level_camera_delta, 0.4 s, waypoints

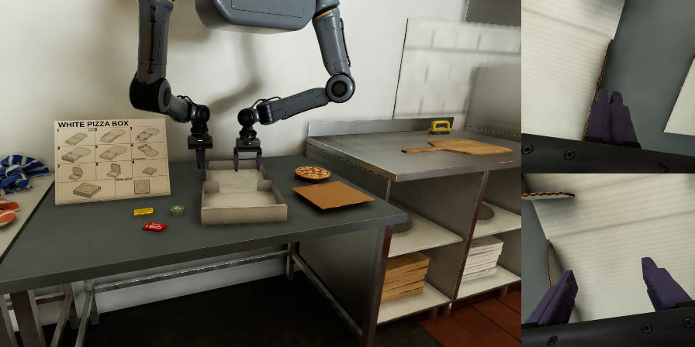R -46 390 1251, 0 100 0, -99 -1 -15, 80. L -234 380 1244, 1 100 0, -97 1 -25, 5. Base. Camera 461, 1 31 95, 100 -2 0

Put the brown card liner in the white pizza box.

R506487557500472499460 L495495466500468501531 B500500500
